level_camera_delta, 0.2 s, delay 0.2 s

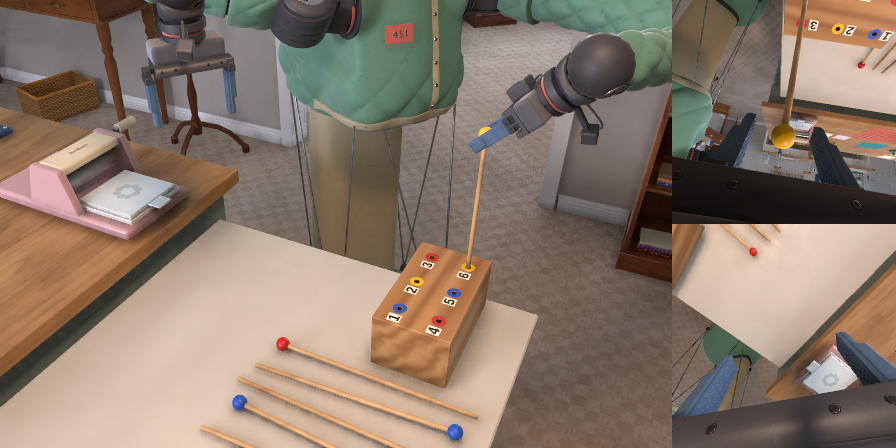R -231 442 968, 0 100 0, -90 0 -44, 110. L 241 475 941, -59 71 39, -56 0 -83, 61. Camera 1635, 0 57 82, 100 1 0

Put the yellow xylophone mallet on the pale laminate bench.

R500500500500500500500 L500501499500500500454
